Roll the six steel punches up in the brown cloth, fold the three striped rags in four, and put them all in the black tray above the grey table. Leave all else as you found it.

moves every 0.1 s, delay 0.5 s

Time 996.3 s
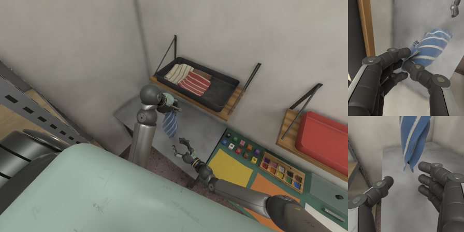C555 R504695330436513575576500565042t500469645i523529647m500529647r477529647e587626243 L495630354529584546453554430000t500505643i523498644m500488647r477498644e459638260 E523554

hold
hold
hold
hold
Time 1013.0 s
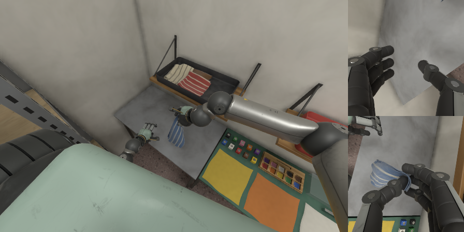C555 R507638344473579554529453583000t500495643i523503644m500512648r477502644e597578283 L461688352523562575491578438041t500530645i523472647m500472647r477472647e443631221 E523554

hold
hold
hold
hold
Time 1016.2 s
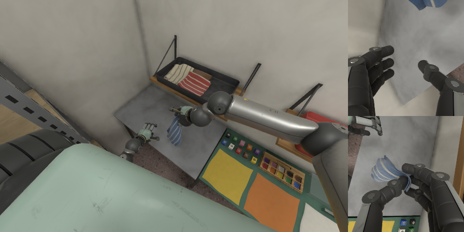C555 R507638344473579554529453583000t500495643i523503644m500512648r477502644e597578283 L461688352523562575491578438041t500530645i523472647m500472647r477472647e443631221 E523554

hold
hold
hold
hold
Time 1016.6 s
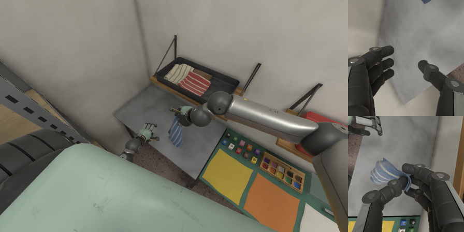C555 R507638344473579554529453583000t500495643i523503644m500512648r477502644e597578283 L461688352523562575491578438041t500530645i523472647m500472647r477472647e443631221 E523554

hold
hold
hold
hold
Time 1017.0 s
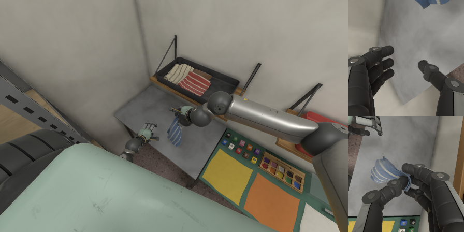C555 R507638344473579554529453583000t500495643i523503644m500512648r477502644e597578283 L461688352523562575491578438041t500530645i523472647m500472647r477472647e443631221 E523554

hold
hold
hold
hold
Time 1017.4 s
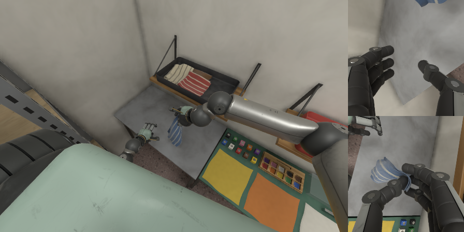C555 R507638344473579554529453583000t500495643i523503644m500512648r477502644e597578283 L461688352523562575491578438041t500530645i523472647m500472647r477472647e443631221 E523554

hold
hold
hold
hold
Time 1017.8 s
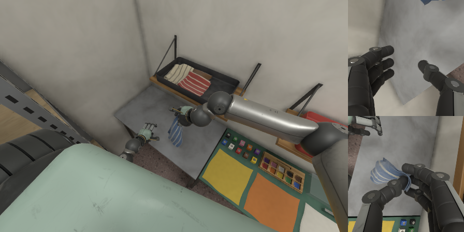C555 R507638344473579554529453583000t500495643i523503644m500512648r477502644e597578283 L461688352523562575491578438041t500530645i523472647m500472647r477472647e443631221 E523554

hold
hold
hold
hold
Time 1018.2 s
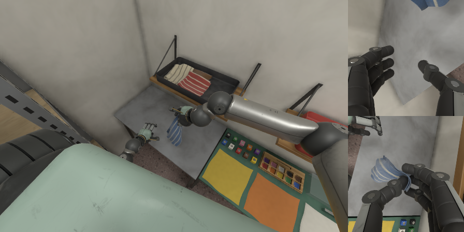C555 R507638344473579554529453583000t500495643i523503644m500512648r477502644e597578283 L461688352523562575491578438041t500530645i523472647m500472647r477472647e443631221 E523554

hold
hold
hold
hold
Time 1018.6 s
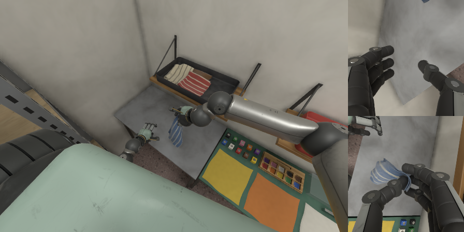C555 R507638344473579554529453583000t500495643i523503644m500512648r477502644e597578283 L461688352523562575491578438041t500530645i523472647m500472647r477472647e443631221 E523554

R499499501501496497500 L501499497500498497500t500501500i500499500m500499500r500498500
R498499503503492494500 L502499495499495494500t500505500i500495500m500495500r500495500e498499497
R498498503503491494500 L502499494499495493500e495498496
R498498502503492494500 L501499494499495493500e496498496
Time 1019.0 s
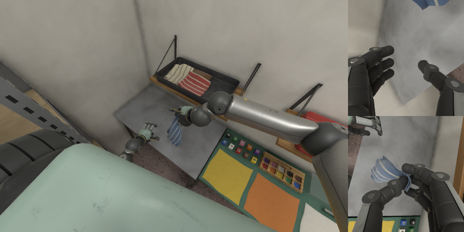C555 R507638344473579554529453583000t500495643i523503644m500512648r477502644e597578283 L461688352523562575491578438041t500530645i523472647m500472647r477472647e443631221 E523554

R498498503503492494500 L502498495499495493500e501498496
R498499503503491494500 L502498495499495494500e504499496
R498499503503491493500 L502499494499495494500e502498496
R498498503503492493500 L502499494499495493500e498498496
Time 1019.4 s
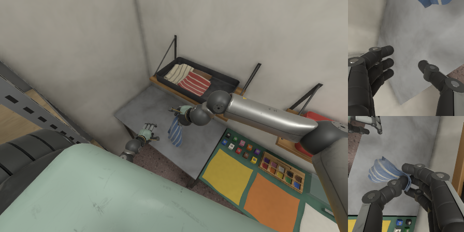C555 R506638345473580554520449584000t500495643i523503644m500512648r477502644e596576284 L461688351523561576498578437045t500532645i523469647m500470647r477470647e442631220 E523554

R498498502503492494500 L502498495499495493500e497498497
R498499502503492494500 L501498495499495493500e497498497
R498498503503492494500 L502499494499495493500e496498496
R498498503503491494500 L502499494499495493500e496498496
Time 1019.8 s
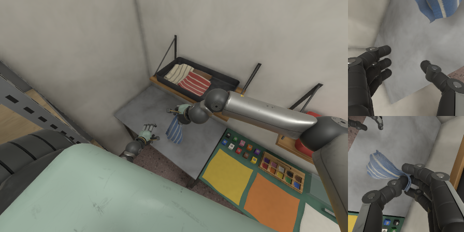C555 R505637347474580554504445583000t500495643i523503644m500512648r477502644e595573286 L462687349524560576511576436050t500534645i523467647m500467647r477467647e442630218 E523554

R498499503503491494500 L502499494499495494500e497498496
R498498503503492494500 L502499494499495494500e497498497
R497498503503492493500 L502499494499495493500e496498497
R497499503502492493500 L503499494499495493500e497498497
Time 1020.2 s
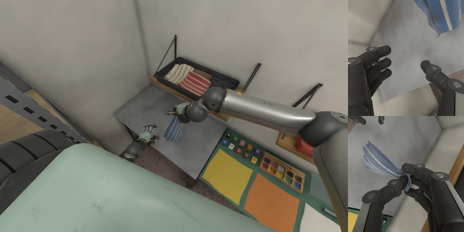C555 R504637349475580555488441580000t500495643i523503644m500512648r477502644e593571288 L463687347524559577524573437050t500535645i523467647m500467647r477467647e441629216 E523554

R498499503502492494500 L503499495499495493500e497498497
R498498503503491494500 L503499495499495493500e498498498
R498498503503491494500 L503499495499495494500e502498497
R498499502503492494500 L503499494499495494500
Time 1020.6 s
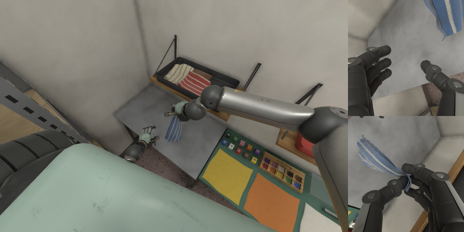C555 R503637351475580555472440575000t500495643i523503644m500512648r477502644e591568289 L464687345524558578536569438050t500535645i523467647m500467647r477467647e439627214 E523554

R498498503503492494500 L503499494499495493500
R498498503503491494500r500499500 L504499494499495493500e498498497
R498498503503491494500 L505500493499496493500e491498498
R497499503503492494500 L505500493499496492500e496498497
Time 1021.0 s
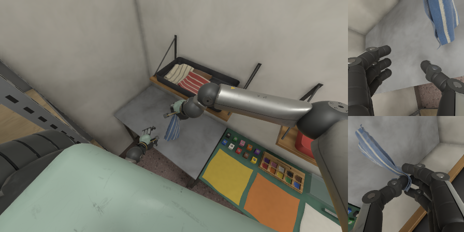C555 R502637353476580555457441568000t500495643i523503644m500512648r477502644e589565291 L465687343524557579548564440050t500535645i523467647m500467647r477467647e439626212 E523554

R497498504503492494500 L505499493499496492500e502498496
R498498504503491494500 L506500493499496492500e498498497
R498498504502491494500 L506500493499495492500e493498498
R497499503502491494500 L506500493499495492500e497498497
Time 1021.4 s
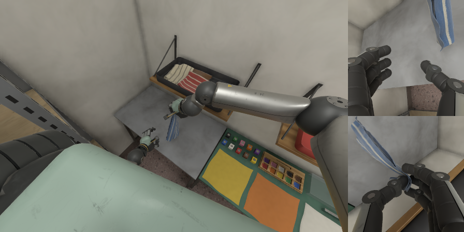C555 R501637355476580555443443559000t500495643i523503644m500512648r477502644e587562292 L466687341524556580559557443050t500535645i523467647m500467647r477467647e438625210 E523554

R497498503503491494500 L507500493499496492500
R498498504503491494500 L508500493499496492500
R498499504503491495500 L507500493499496492500e500498497
R497499503503491495500 L507500493499496492500e493498499
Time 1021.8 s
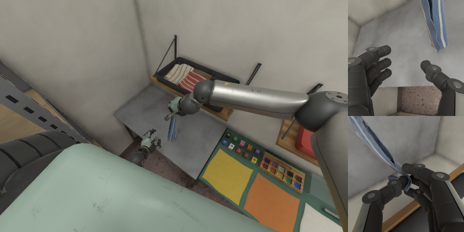C555 R500636357477580555431446548000t500495643i523503644m500512648r477502644e585559293 L469687339526554580569548446050t500535645i523467647m500467647r477467647e437624209 E523554

R497498504503492494500 L507500493499496493500e497498498
R497498504502492494500 L507501493499495492500e504498497
R497499503502491494500 L507501493499495492500
R498498504503491494500 L507500493499496492500e500499498
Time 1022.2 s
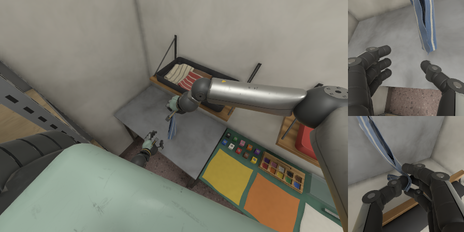C555 R499636359476580555420452536000t500495643i523503644m500512648r477502644e583557294 L472687336527552581578538450050t500535645i523467647m500467647r477467647e439623207 E523554

R498498504503491494500 L508500493499496492500e494499499
R497498503503491494500 L507500493498496492500e498499499
R497498504503492494500 L506500493498496492500e503498497
R497498504502492495500 L507500493499496493500e500499498
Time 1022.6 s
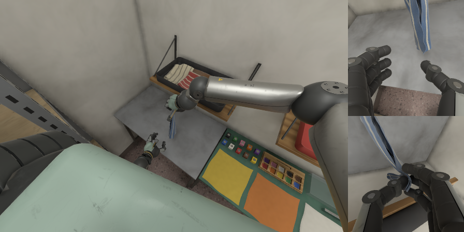C555 R497636362476580555412458523000t500495643i523503644m500512648r477502644e580554295 L475688333527550582585527455050t500535645i523467647m500467647r477467647e439622205 E523554

R498499503502491494500 L508500493499495493500e495500500
R498499503503492494500 L507500494499496493500
R498498502502495497500 L504500496500498495500
hold
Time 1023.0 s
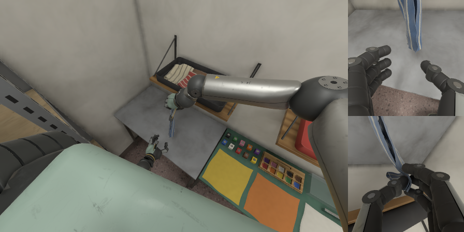C555 R496635364476580555406466509000t500495643i523503644m500512648r477502644e577552296 L478688331528549583590515460050t500535645i523467647m500467647r477467647e438621204 E523554

hold
hold
hold
hold
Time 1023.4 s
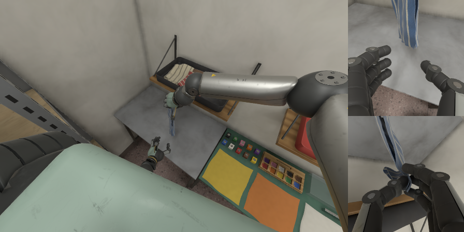C555 R495635366476580555404474497000t500495643i523503644m500512648r477502644e574550297 L481688329528547584594505466050t500535645i523467647m500467647r477467647e437621204 E523554

R501499498
hold
hold
R500499498
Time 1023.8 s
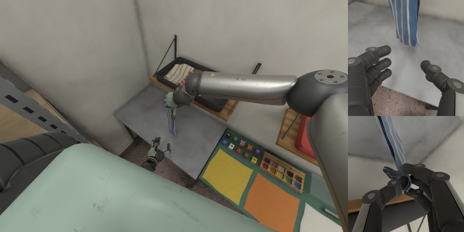C555 R495635366476580554404474496000t500495643i523503644m500512648r477502644e575550296 L481689328528546584594504466050t500535645i523467647m500467647r477467647e437621204 E523554

hold
hold
hold
hold
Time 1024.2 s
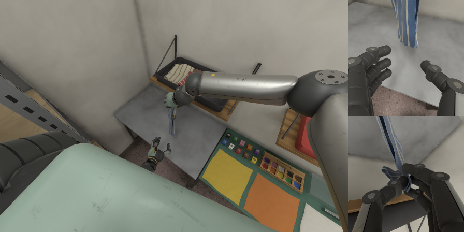C555 R495635366476580554404474496000t500495643i523503644m500512648r477502644e575550296 L481689329528546584594504466050t500535645i523467647m500467647r477467647e437621204 E523554

hold
hold
hold
hold
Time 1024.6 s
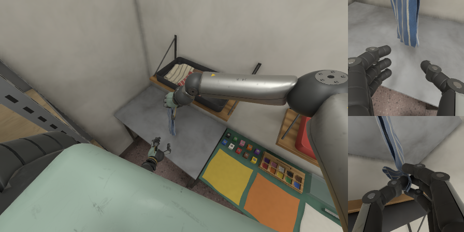C555 R495635366476580554404474496000t500495643i523503644m500512648r477502644e575550296 L481689329528546584594504466050t500535645i523467647m500467647r477467647e437621204 E523554

hold
hold
L501500500500499500500r500499500
L507502504501497499500t500502500i500498500m500498500r500498500e503505507
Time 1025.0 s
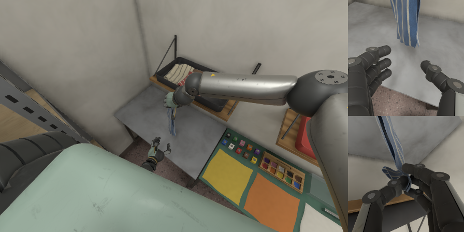C555 R495635366476580554404474496000t500495643i523503644m500512648r477502644e575550296 L481689329528546584594504466050t500535645i523467647m500467647r477467647e437621204 E523554

L513504510501495498500e504510514
L515505513501494498500r500498500e506512517
L515505513501494498500e508512517
L515505513502494498500e508512518
L515505512502494498500e508512519
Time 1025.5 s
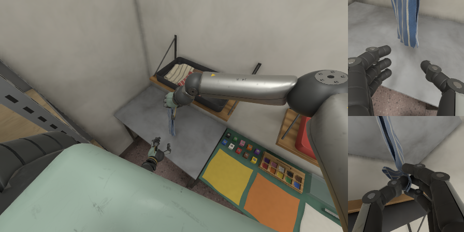C555 R495635366476580554404474496000t500495643i523503644m500512648r477502644e575550296 L481689329527546584594504467050t500535645i523467647m500467647r477467647e438621205 E523554

L512505512501495499500e506511520
L509505512501497499500e503510520
L506505511500498499500e503508517
L504505510500499500500
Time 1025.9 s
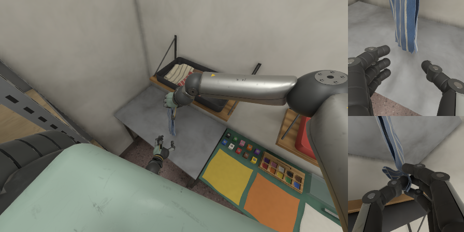C555 R495635366476580554404474496000t500495643i523503644m500512648r477502644e575550296 L488692335522544587597501475053t500536645i523465647m500465647r477465647e441627212 E523554

L502504511
L502504510
L502504510
L502505510
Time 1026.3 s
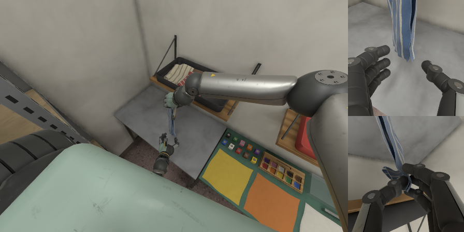C555 R495635366476580555404474496000t500495643i523503644m500512648r477502644e575550296 L492694341517542589598499481053t500536645i523465647m500465647r477465647e442631220 E523554

L502505510
L502504509
L502502505
L501500501
